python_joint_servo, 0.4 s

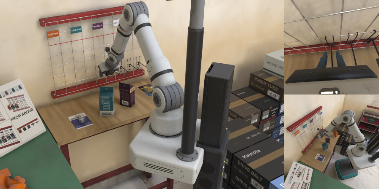R joints 37 38 109 -26 -9 -152, 594 -386 147, 57 -35 -75, -59 -81 -7, 28. Torso joints 579. Camera -337 1201 1018, 35 -80 -48, -92 -39 -1
arm.servo_j([0.649, 0.661, 1.896, -0.459, -0.156, -2.653])
arm.gripper.move(0.028)
torso.move(0.579)

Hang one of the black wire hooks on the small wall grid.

arm.servo_j([0.646, 0.660, 1.900, -0.363, -0.161, -2.746])
arm.gripper.move(0.000)
